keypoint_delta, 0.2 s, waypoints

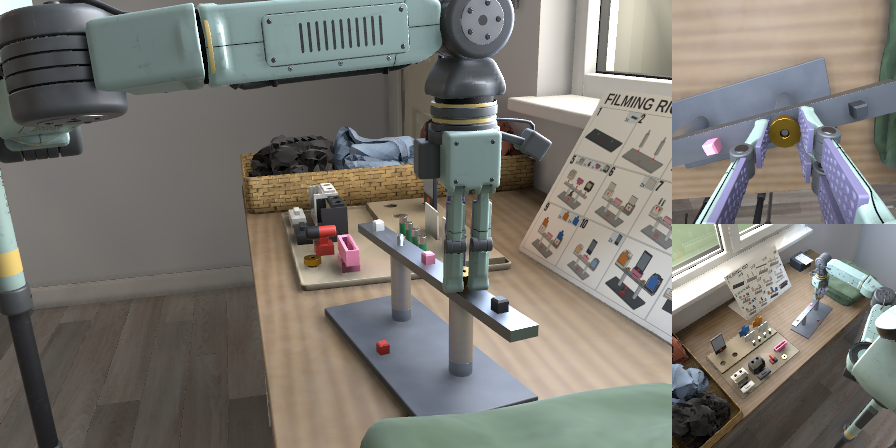R 119 241 617, -1 100 0, 6 1 -100, 27. Base. Camera 376, -1 29 96, 100 5 0

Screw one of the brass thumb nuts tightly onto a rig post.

R501499500519500486485500511 B500500500
